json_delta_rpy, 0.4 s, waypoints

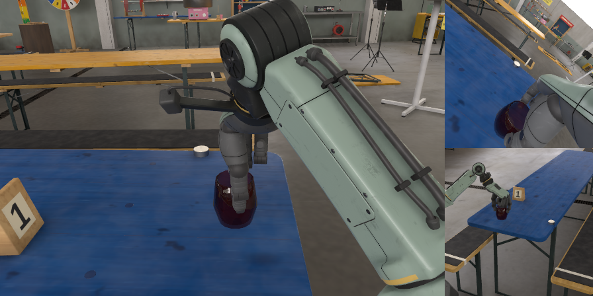R 519 277 844, 0 0 -100, 100 0 0, 38, tips 19 16 149, 20 94 150, 8 53 77, -13 50 68. Camera 61 302 1116, 91 0 -41, -1 -100 -2

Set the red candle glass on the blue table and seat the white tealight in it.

{"arm": {"position": {"x": 20.7, "y": 49.7, "z": 0.0}, "grip": 0.20, "thumb": {"thumb_x": 1.2, "thumb_y": 19.0, "thumb_z": -2.2}, "index": {"index_x": 1.9, "index_y": -18.4, "index_z": -2.1}, "middle": {"middle_x": 0.0, "middle_y": 1.0, "middle_z": -0.6}, "ring": {"ring_x": -1.0, "ring_y": 1.7, "ring_z": -0.5}}}
